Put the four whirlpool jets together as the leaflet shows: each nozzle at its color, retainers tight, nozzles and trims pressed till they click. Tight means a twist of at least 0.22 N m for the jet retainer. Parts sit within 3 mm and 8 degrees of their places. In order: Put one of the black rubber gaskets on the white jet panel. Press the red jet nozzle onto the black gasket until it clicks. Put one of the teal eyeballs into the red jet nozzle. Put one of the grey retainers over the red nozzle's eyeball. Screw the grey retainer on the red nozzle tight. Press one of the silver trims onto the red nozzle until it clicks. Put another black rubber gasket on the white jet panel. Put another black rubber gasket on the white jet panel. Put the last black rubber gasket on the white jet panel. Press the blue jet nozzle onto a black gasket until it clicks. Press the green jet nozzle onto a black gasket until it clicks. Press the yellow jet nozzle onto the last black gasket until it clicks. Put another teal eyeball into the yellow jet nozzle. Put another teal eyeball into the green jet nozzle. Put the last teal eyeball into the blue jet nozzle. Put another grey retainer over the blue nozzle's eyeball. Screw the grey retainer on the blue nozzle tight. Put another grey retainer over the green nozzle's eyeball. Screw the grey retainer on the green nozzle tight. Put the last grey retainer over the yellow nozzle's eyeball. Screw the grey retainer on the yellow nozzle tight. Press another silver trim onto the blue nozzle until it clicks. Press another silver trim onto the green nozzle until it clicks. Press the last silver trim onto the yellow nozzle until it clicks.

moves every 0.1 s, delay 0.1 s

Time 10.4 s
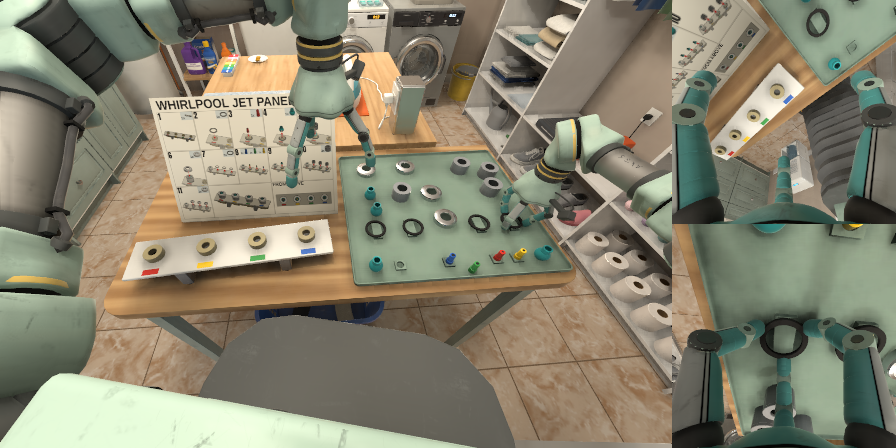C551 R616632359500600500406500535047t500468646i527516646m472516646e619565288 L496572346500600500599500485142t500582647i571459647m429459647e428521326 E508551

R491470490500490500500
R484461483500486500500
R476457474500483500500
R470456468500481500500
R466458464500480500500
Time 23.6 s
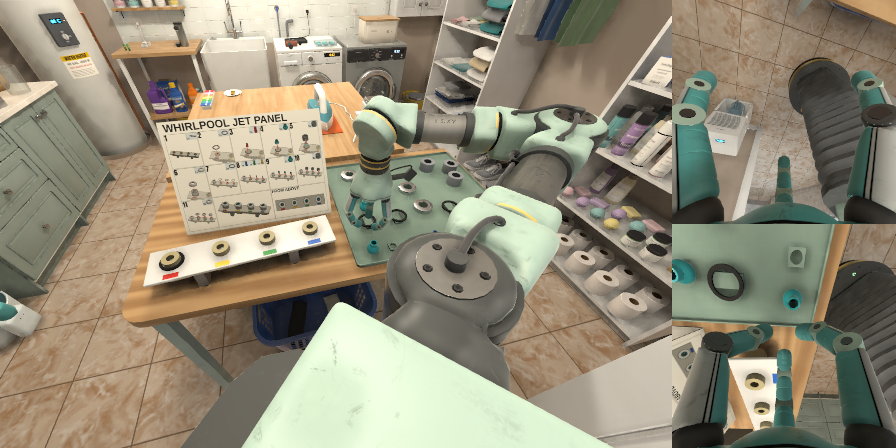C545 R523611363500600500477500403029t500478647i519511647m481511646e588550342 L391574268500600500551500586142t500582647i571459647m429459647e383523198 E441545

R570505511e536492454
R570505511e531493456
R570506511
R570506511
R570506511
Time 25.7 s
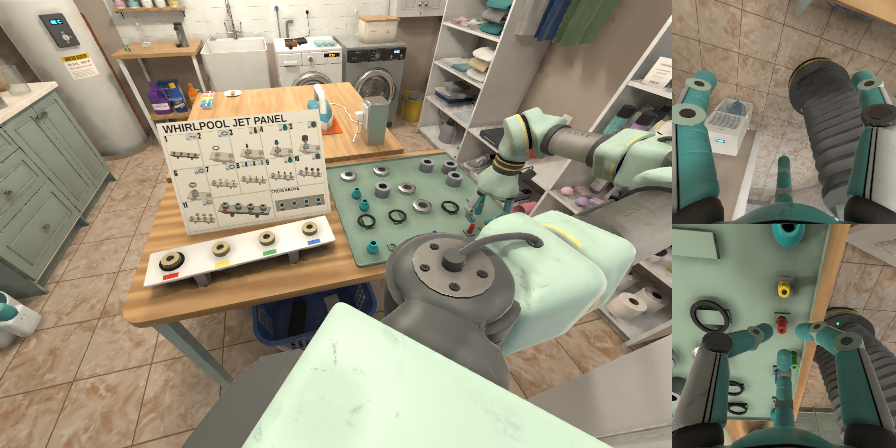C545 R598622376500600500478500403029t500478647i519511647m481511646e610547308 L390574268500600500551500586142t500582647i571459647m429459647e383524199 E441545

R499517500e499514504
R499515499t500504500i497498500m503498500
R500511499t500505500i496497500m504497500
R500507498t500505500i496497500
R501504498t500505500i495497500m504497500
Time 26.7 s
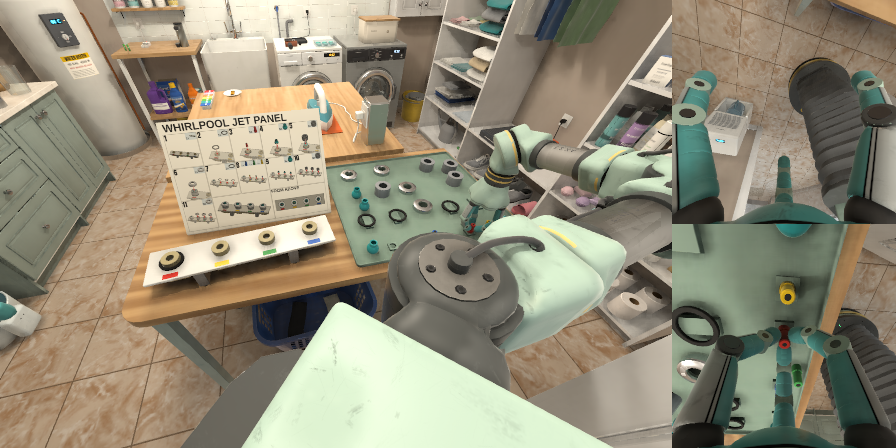C545 R597630377500600500478500403011t500488647i512507647m488507647e610552310 L390574268500600500551500586142t500582647i571459647m429459647e383523199 E441545

Rt500509494i488493492m511493492
Rt500514491i482489487m518489487
Rt500515491i482489487
R500497498t500514492i482490488
R500488498
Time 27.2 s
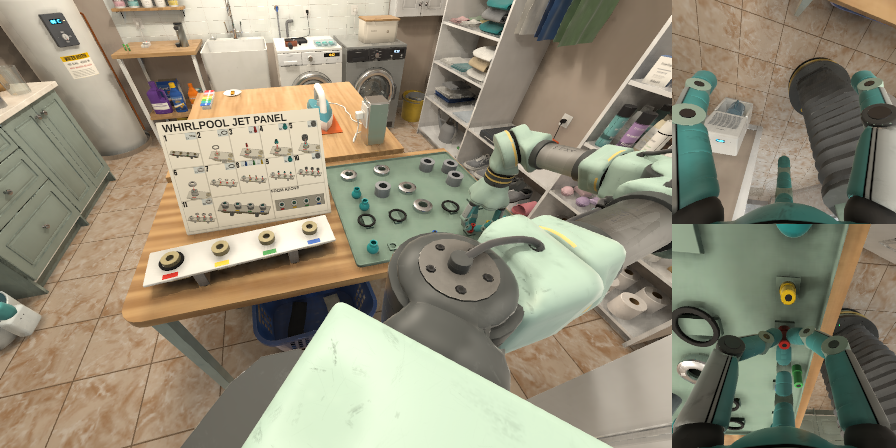C545 R597630377500600500478500403007t500489646i510506646m489506646e610552310 L390574268500600500551500586142t500582647i571459647m429459647e383523199 E441545

R499478498
R491465497
R479458495e499481500
R461463491
R445473488
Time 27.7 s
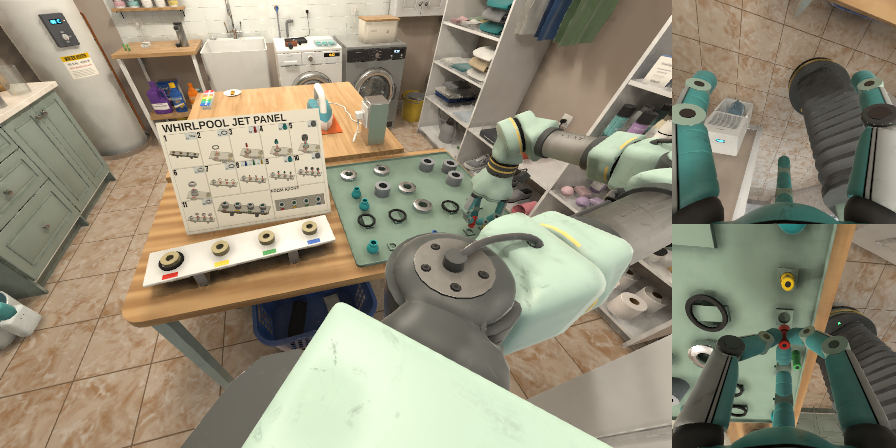C545 R594621376500600500478500403007t500489646i510506646m489506646e610547309 L390574268500600500551500586142t500582647i571459647m429459647e383523199 E441545

R435483487
R431487486
R431488486e490501523
R431488486e488505527
R430488486
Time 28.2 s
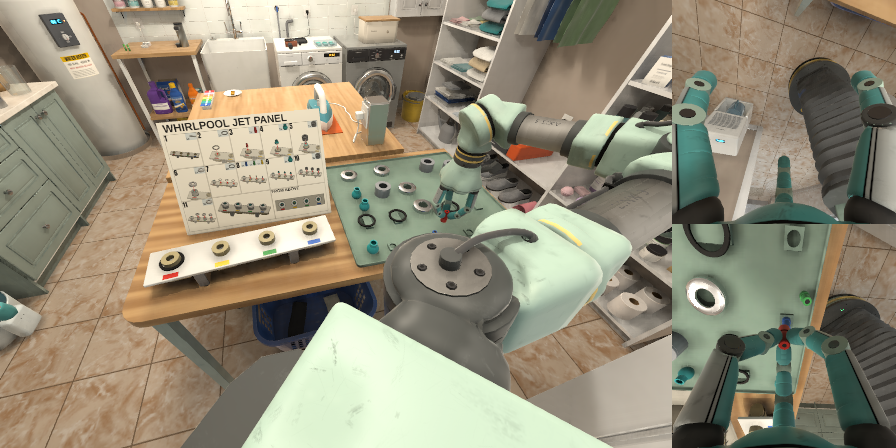C545 R569613372501600500478501403007t500489646i510506646m489506646e608544313 L390574268500600500551500586142t500582647i571459647m429459647e383524199 E441545

R430489485
R430489485
R430490485
R430490486e466511548
R430491486
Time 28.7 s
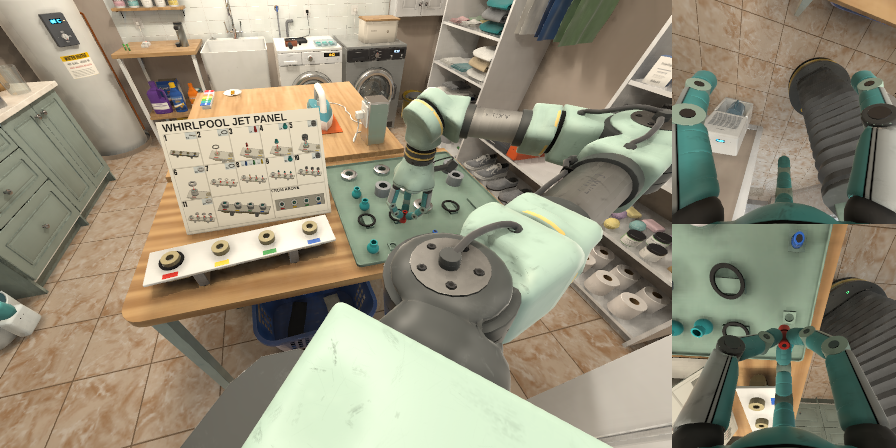C545 R541609367501600500478501403007t500489646i510506646m489506646e600545328 L390574268500600500551500586142t500582647i571459647m429459647e383523199 E441545

R430490485
R430491485
R429491485
R429492485
R429494485
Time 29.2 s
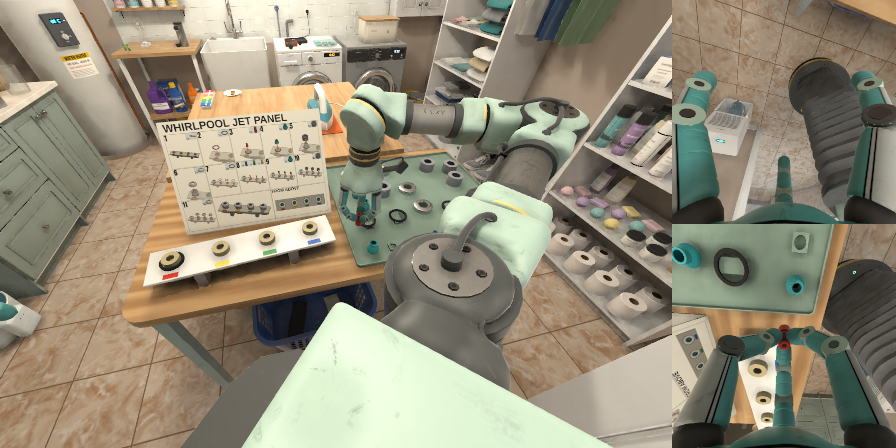C545 R512606362501600500478500403007t500489646i510506646m489506646e581550348 L390574268500600500551500586142t500582647i571459647m429459647e383523198 E441545

R430496485
R430498485
R430499485
R429500485e423507521
R429500485e424505516
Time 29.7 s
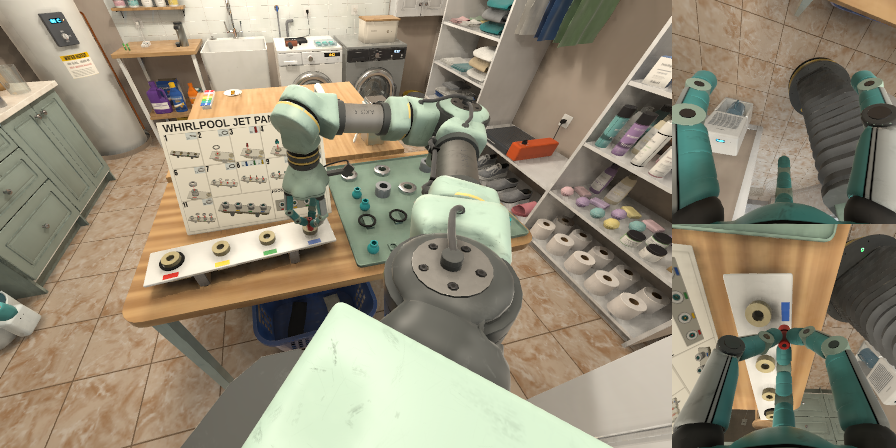C545 R481605356501600500478500403007t500489646i510506646m489506646e546555365 L391574268500600500551500586142t500582647i571459647m429459647e384523198 E441545

R429500485
R429501485
R430500485
R430500485
R430501486
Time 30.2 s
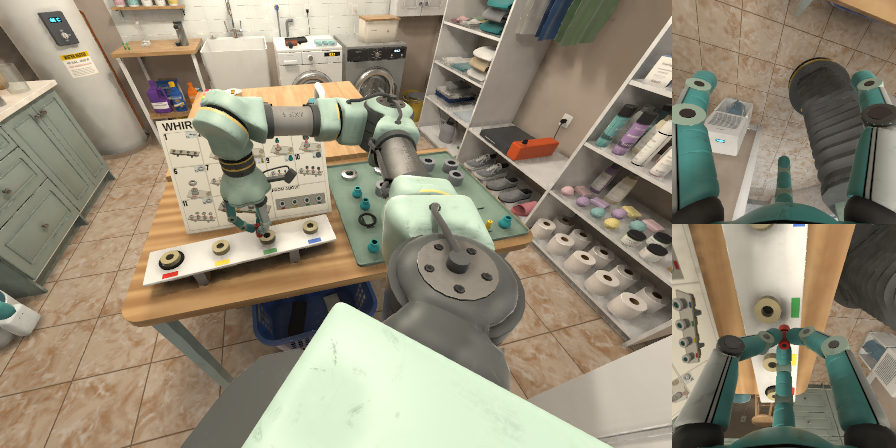C545 R452605351501600500478500403007t500489646i510506646m489506646e516555367 L391573268500600500551500586142t500582647i571459647m429459647e384523198 E441545

R430502486
R430503485
R430503485
R432504486
R437504487
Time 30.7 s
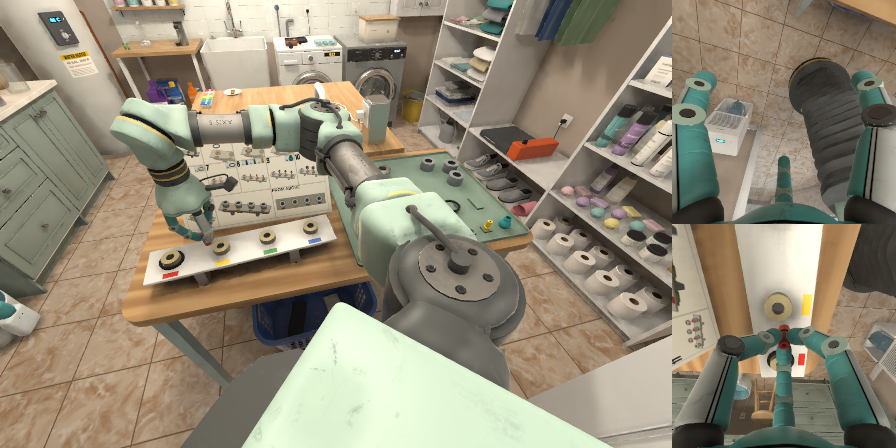C545 R426606346501600500478500403007t500489646i510506646m489506646e494555362 L391573268500600500551500586142t500582647i571459647m429459647e384523198 E441545

R449504489
R463503491
R478501494
hold
hold
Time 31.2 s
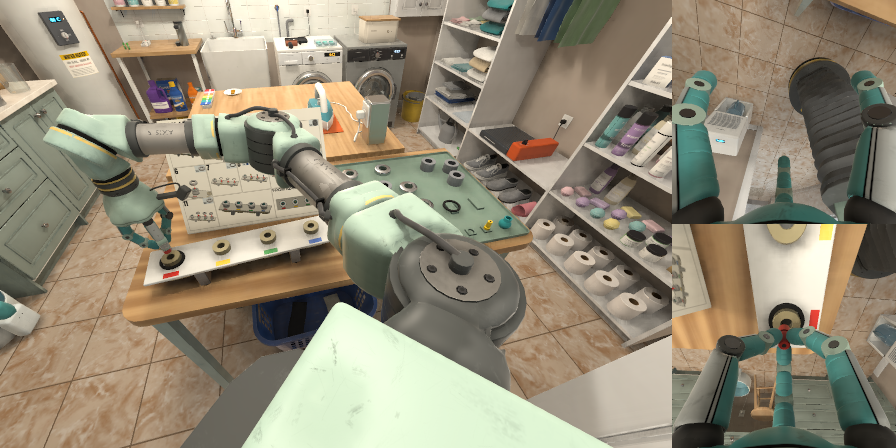C545 R406609343501600500478500403007t500489646i510506646m489506646e476555353 L391573268500600500551500586142t500582647i571459647m429459647e385523198 E441545

hold
hold
hold
R502500499
R504501499
R506502498
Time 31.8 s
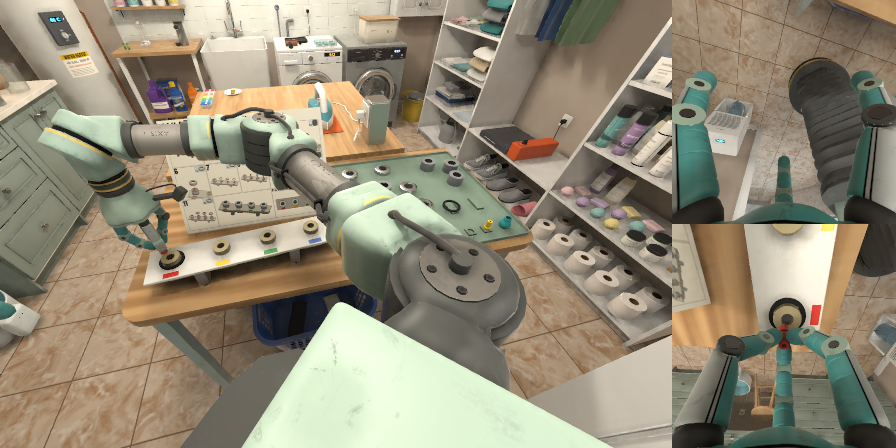C545 R405609342500600500478500403007t500489646i510506646m489506646e475555352 L391573268500600500551500586142t500582647i571459647m429459647e385523198 E441545

R507502498
R506503498
R504504498
R502506499
R501507499i483490489m518488488
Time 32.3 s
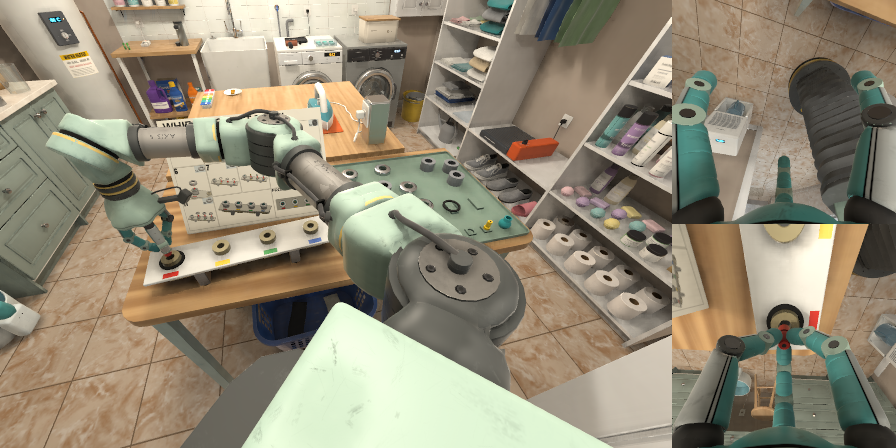C545 R407610342500600500478500403007t500489646i510506646m489506646e476557353 L391573268500600500551500586142t500582647i571459647m429459647e384523198 E441545

R501507499
R501506499
R501506499
R501507499
R501507499
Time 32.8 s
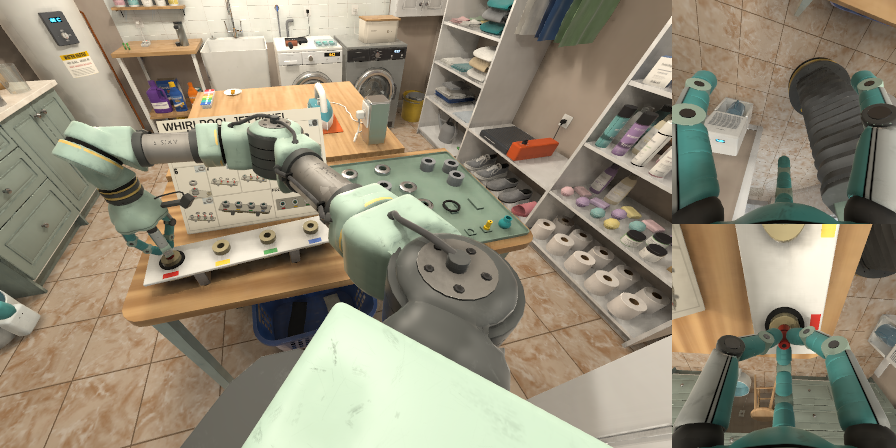C545 R407613342500600500478500403007t500489646i510506646m489506646e476559354 L391573268500600500551500586142t500582647i571459647m429459647e384523199 E441545

R501506499
R501506499
hold
hold
R501500500
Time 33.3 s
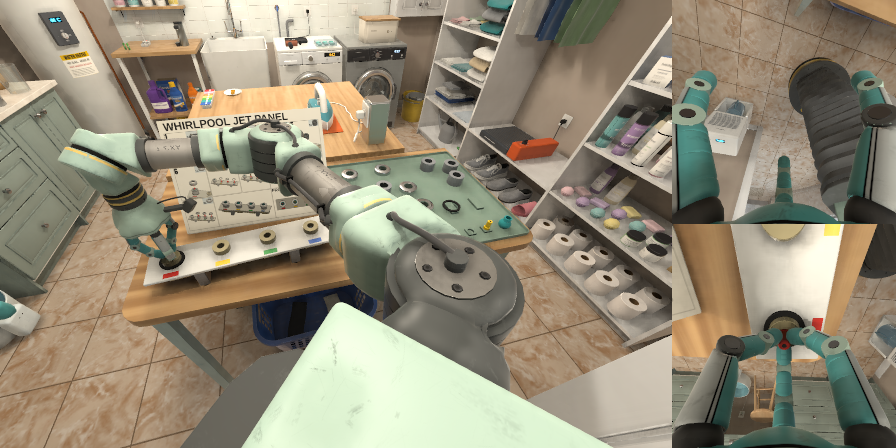C545 R407616342500600500478500403007t500489646i510506646m489506646e476560353 L391573268500600500551500586142t500582647i571459647m429459647e384523199 E441545

R501498500
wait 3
R501497500
hold
hold
R501498499t500510495i487492492m514491491
R501499499t500503499i495497498m505497498
Rt500499500i501500500m499500500
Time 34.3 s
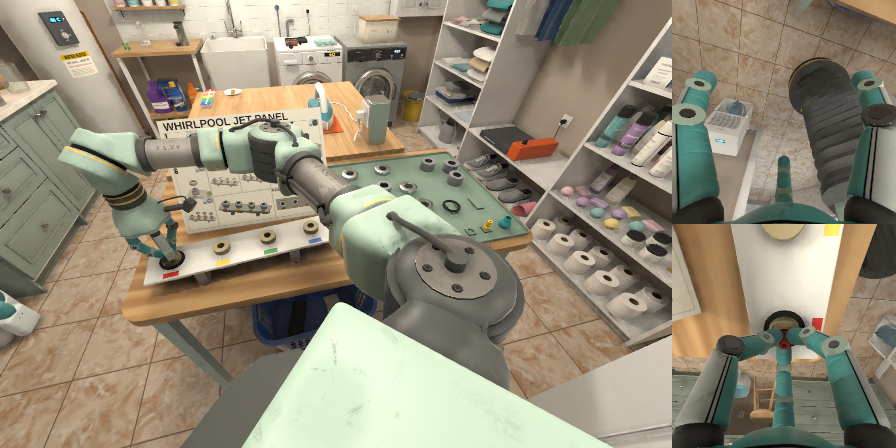C545 R407615342500600500478500403008t500489646i510506646m489506646e477560353 L391573268500600500551500586142t500582647i571459647m429459647e385523198 E441545

Rt500498500i502501500m498501500
Rt500497499i503502499m497501499
Rt500496500i503502500m497502500
Rt500494500i506503500m495503500
R501496499i504502500
R501487499t500488500i510505500m490505500
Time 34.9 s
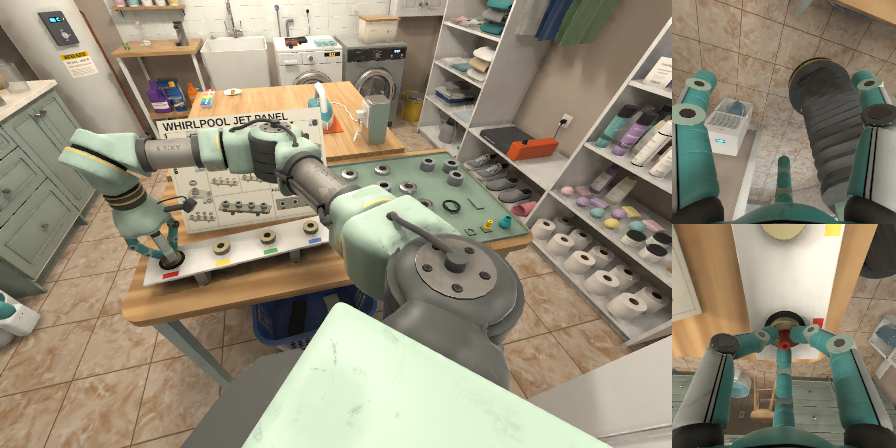C545 R407616342500600500478500403018t500483646i515509646m485509646e477560353 L391573268500600500551500586142t500582647i571459647m429459647e385523198 E441545

R504478501t500488500i510506500m490506500
R516472509500499500500
R530472518500498500500
R545479528500497500500
R555487534500497500500
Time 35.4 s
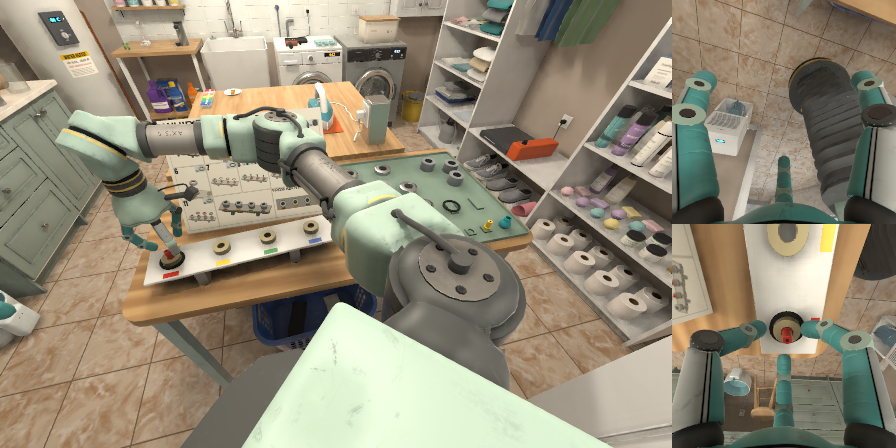C545 R411608345500600500479500402044t500470646i526515646m474515646e480555356 L391573268500600500551500586142t500582647i571459647m429459647e385523199 E441545

R560494538500497500500
R562497539500497500500
R562499538500497500500
R562499537500497500500
R563500535500497499500
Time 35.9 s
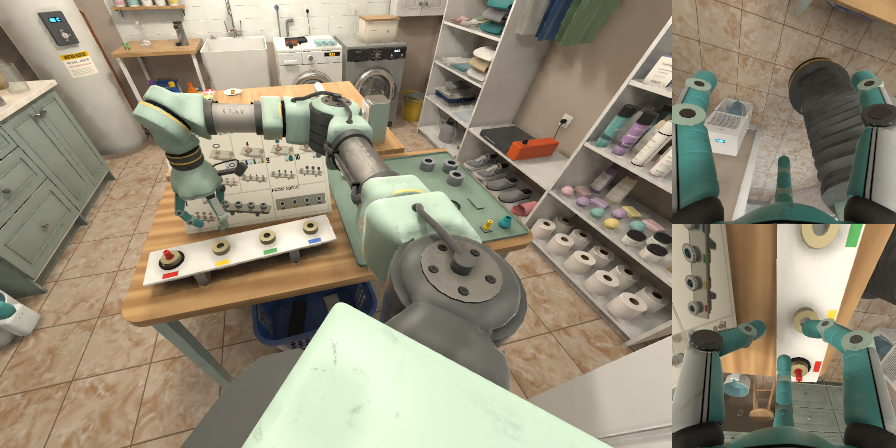C545 R434605359499600500483500402045t500470646i526516646m473516646e504553365 L391573268500600500551500586142t500582647i571459647m429459647e384523198 E441545

R564501534500497499500
R565501533500497499500
R565502532500497500500
R566502530500497500500
R567503528500497500500
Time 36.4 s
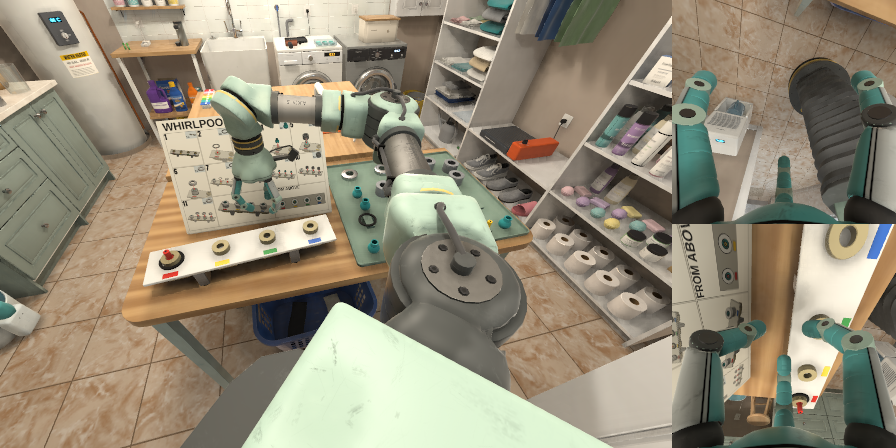C545 R459606374500600500487500401045t500470646i526516646m473516646e530553368 L391573268500600500551500586142t500582647i571459647m429459647e384523198 E441545

R568504526
R568505524500497500500
R568507522
R568508522500497499500
R568510524500497499500
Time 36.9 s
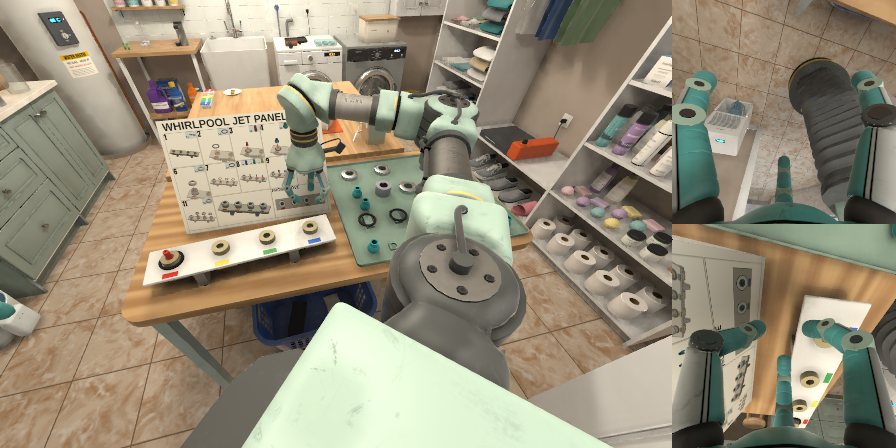C545 R486609385499600500491500400045t500470646i526516646m473516646e554553363 L391573268500600500551500586142t500582647i571459647m429459647e384523198 E441545

R565511527500497499500
R558513536500497500500
R549513546501497500500
R538513553501497500500
R527513555
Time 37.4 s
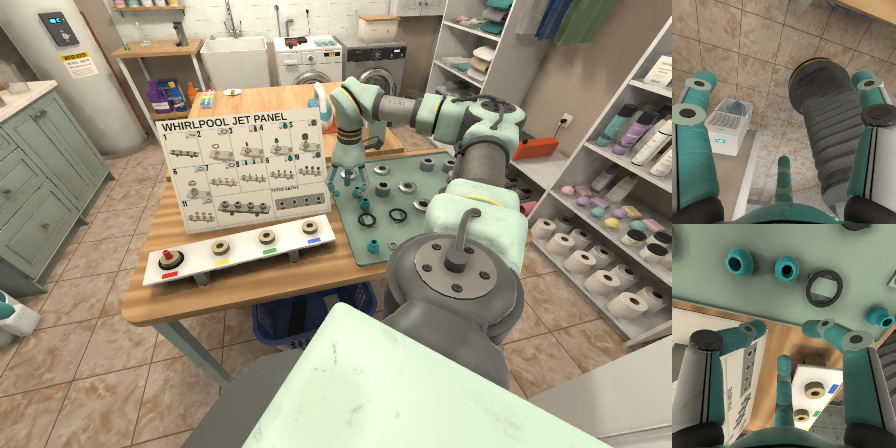C545 R511614398500600499495499400045t500470646i526516646m473516646e568553357 L391573268500600500551500586142t500582647i571459647m429459647e384523198 E441545

R516510548501498500500
R509507536
R504503521
hold
hold
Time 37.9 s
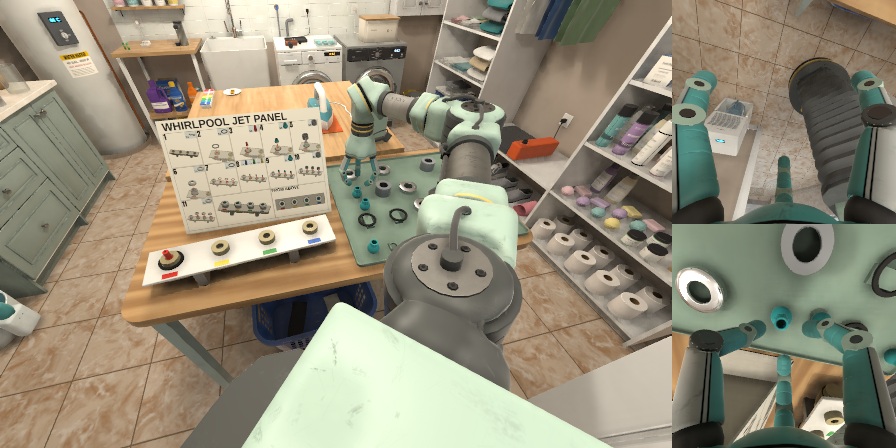C545 R519619416499600500498499400045t500470646i526516646m473516646e562554360 L391573268500600500551500586142t500582647i571459647m429459647e384523198 E441545

hold
hold
hold
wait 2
R499498498
hold
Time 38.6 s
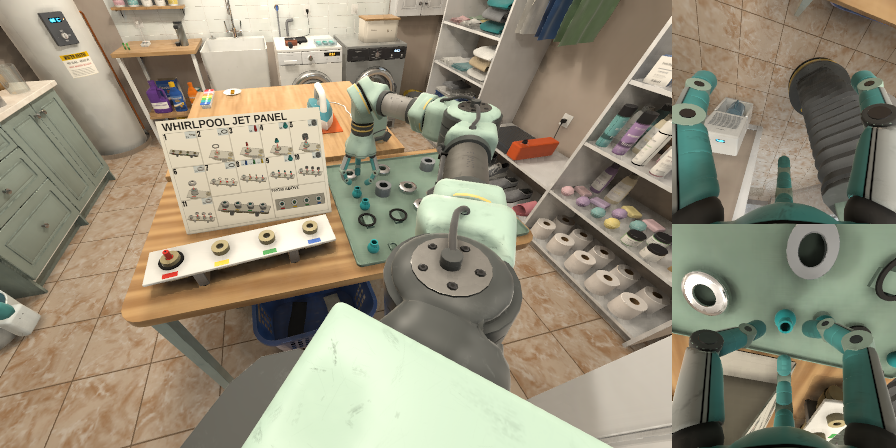C545 R519619417500600500498500400045t500470646i526516646m473516646e561554360 L391573268500600500551500586142t500582647i571459647m429459647e384523198 E441545

hold
R500510498
R500522497
R500531497
R500531497t500503500i497498500m503498500
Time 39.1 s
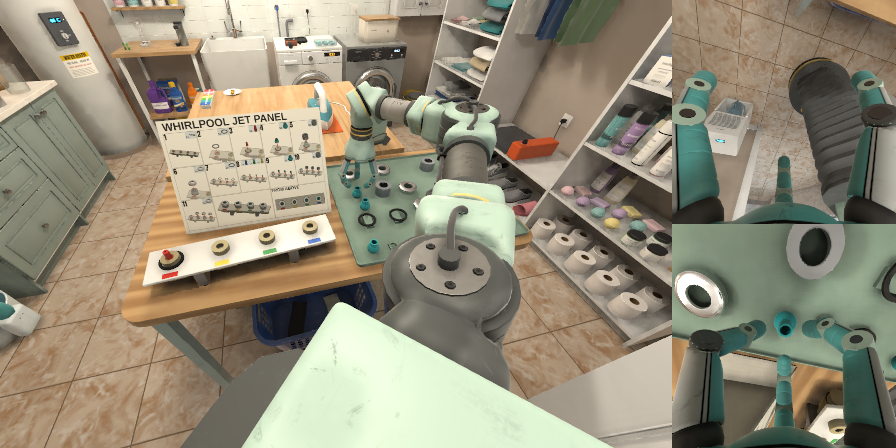C545 R518625417500600500498500400045t500470646i526516646m473516646e560555360 L391573268500600500551500586142t500582647i571459647m429459647e384523198 E441545

R500524498500500500500t500504500m504498500
R500516498t500504500i496498500m504498500
R500509498t500504500i496498500m504498500
R501504498t500504500i496498500m504498500
Rt500504500i496497500m504498500
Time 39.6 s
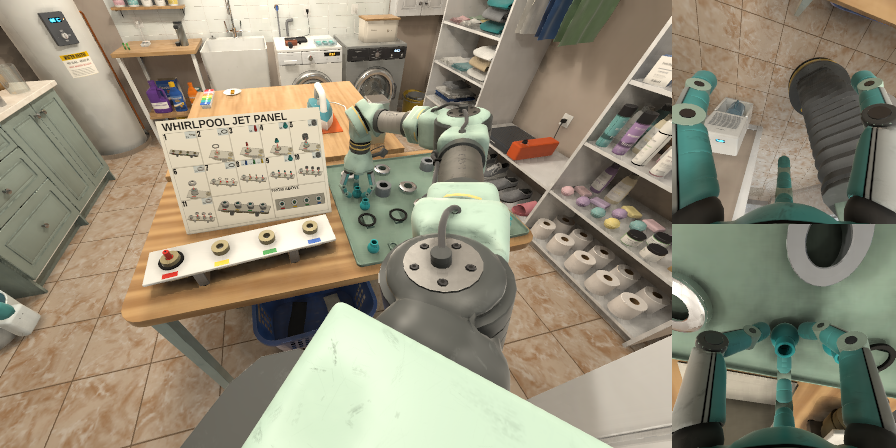C545 R518632417500600500498500400035t500475646i522513646m478513646e559557361 L391573268500600500551500586142t500582647i571459647m429459647e384523198 E441545

Rt500504500i496497500m504498500
R500499499t500504500i496497500m504497500
Rt500501499i498498499m502498499
Rt500505497i493496496m507496496
Rt500509496i488493494m512493494
R501494499t500511496i487492494m513493494
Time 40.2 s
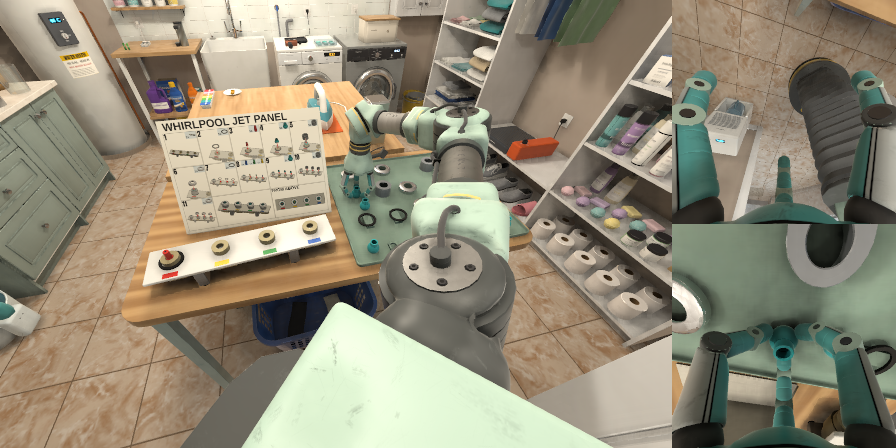C545 R518633417500600500498500400028t500478646i519511646m481511646e559557361 L391573268500600500551500586142t500582647i571459647m429459647e384523198 E441545

R501484498t500510496
R500471494
R499458487
R496456474
R491462458
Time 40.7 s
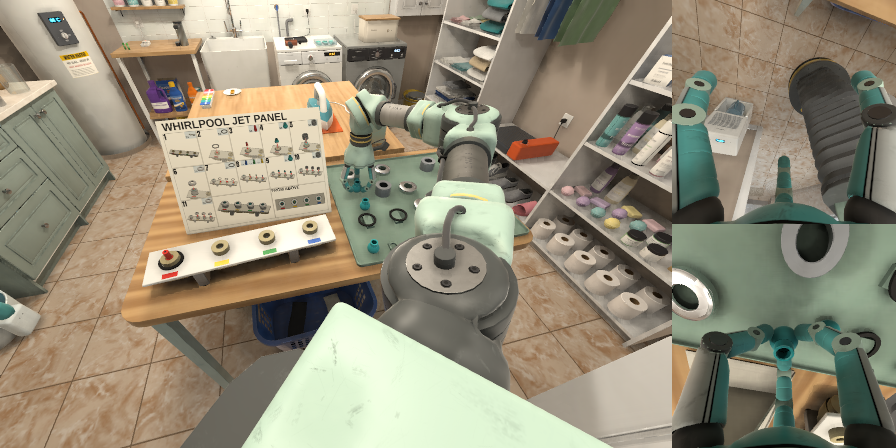C545 R518624415500600500498500400027t500479646i518511646m482511646e561555360 L391573268500600500551500586142t500582647i571459647m429459647e384523198 E441545

R483471446
R473477442
R462480447
R452481456
R444482464e467501516
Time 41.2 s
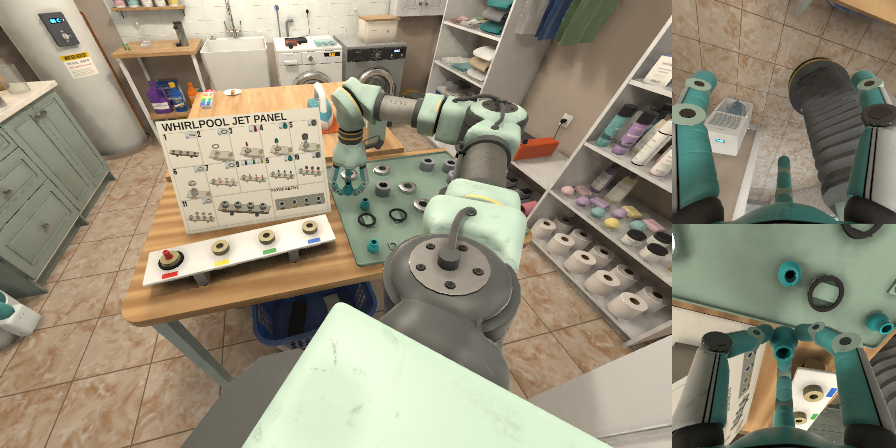C545 R508613395500600501498501400027t500479646i518511646m482511646e568553357 L390573268500600500551500586142t500582647i571459647m429459647e383523198 E441545

R439484471e457501520
R437485474e451500520
R436488475e446501519
R436491474e443501517
R436492473
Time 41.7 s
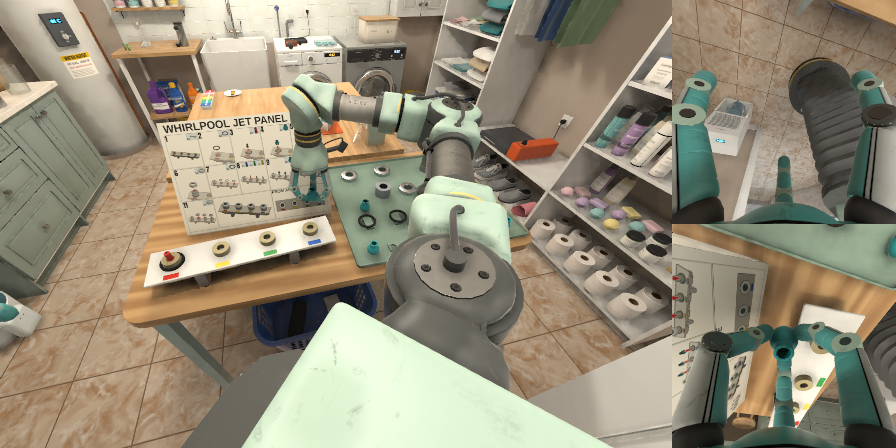C545 R483609384500600500498500400027t500479646i518511646m482511646e553554363 L391574268500600500551500586142t500582647i571459647m429459647e384524198 E441545

R436493472
R437494470
R437495468
R438496466
R439496465
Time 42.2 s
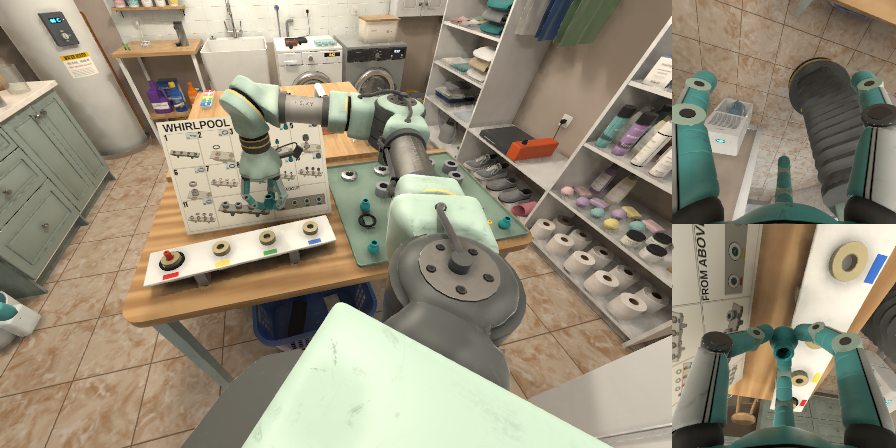C545 R457606373500600500498500400027t500479646i518511646m482511646e530554367 L391574268500600500551500586142t500582647i571459647m429459647e384523198 E441545

R440497464
R441497463
R441498462
R442498461
R442499460
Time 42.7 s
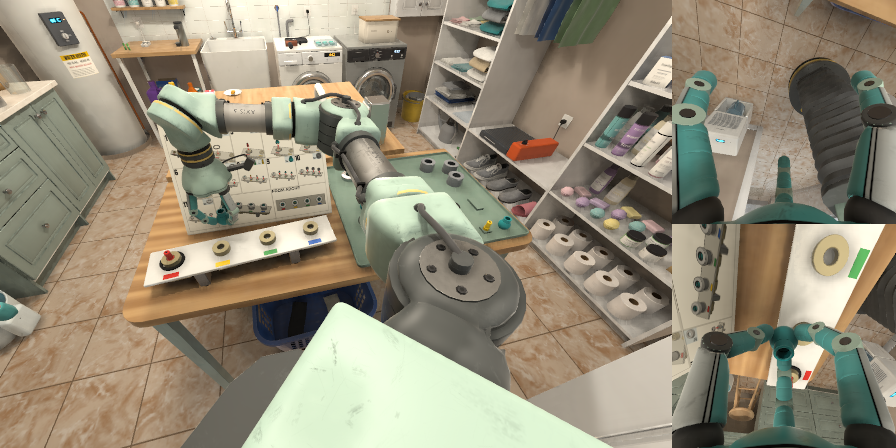C545 R433606359500600500498500400027t500479646i518511646m482511646e505555365 L391574268500600500551500586142t500582647i571459647m429459647e384523198 E441545

R444501460
R446502462
R454503467
R464502474
R477501482
